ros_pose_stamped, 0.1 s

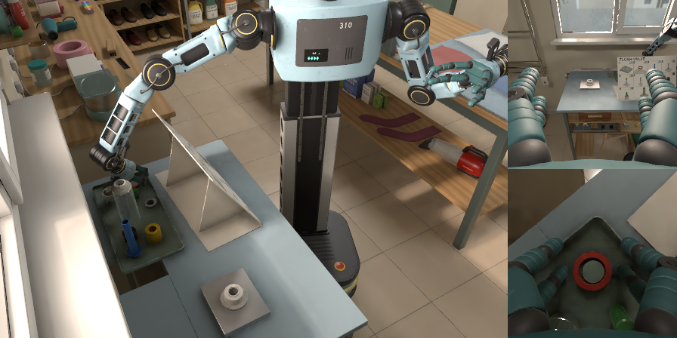R 108 -651 31, -51 15 -85, 28 96 0, 62, tips 19 -39 131, 19 39 131, -19 39 131, -19 -39 131. L 331 271 450, 40 -92 -7, -92 -40 -2, 112, tips 19 66 131, 19 -66 131, -19 -66 131, -19 66 131. Base. Camera 1267 -291 1015, -76 4 -65, 8 100 -3
right_pose: {position: {x: 0.1082, y: -0.6507, z: 0.0306}, orientation: {x: -0.135, y: -0.951, z: -0.040, w: 0.275}}
right_gripper: {position: 0.0616}
right_thumb: {thumb_x: 0.0186, thumb_y: -0.0392, thumb_z: 0.1307}
right_index: {index_x: 0.0186, index_y: 0.0386, index_z: 0.1310}
right_middle: {middle_x: -0.0186, middle_y: 0.0385, middle_z: 0.1310}
right_ring: {ring_x: -0.0186, ring_y: -0.0386, ring_z: 0.1310}
left_pose: {position: {x: 0.3312, y: 0.2711, z: 0.4500}, orientation: {x: 0.608, y: -0.407, z: 0.573, w: 0.369}}
left_gripper: {position: 0.1117}
left_thumb: {thumb_x: 0.0186, thumb_y: 0.0661, thumb_z: 0.1310}
left_index: {index_x: 0.0186, index_y: -0.0662, index_z: 0.1310}
left_middle: {middle_x: -0.0186, middle_y: -0.0662, middle_z: 0.1310}
left_ring: {ring_x: -0.0186, ring_y: 0.0662, ring_z: 0.1310}
base: {forward: 0.0000, left: 0.0000, turn_left: 0.000}

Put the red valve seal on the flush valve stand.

right_pose: {position: {x: 0.1083, y: -0.6506, z: 0.0304}, orientation: {x: -0.134, y: -0.951, z: -0.040, w: 0.275}}
right_gripper: {position: 0.0560}
right_thumb: {thumb_x: 0.0186, thumb_y: -0.0333, thumb_z: 0.1307}
right_index: {index_x: 0.0186, index_y: 0.0333, index_z: 0.1310}
right_middle: {middle_x: -0.0186, middle_y: 0.0332, middle_z: 0.1310}
right_ring: {ring_x: -0.0186, ring_y: -0.0332, ring_z: 0.1310}
left_pose: {position: {x: 0.3310, y: 0.2712, z: 0.4500}, orientation: {x: 0.608, y: -0.407, z: 0.573, w: 0.369}}
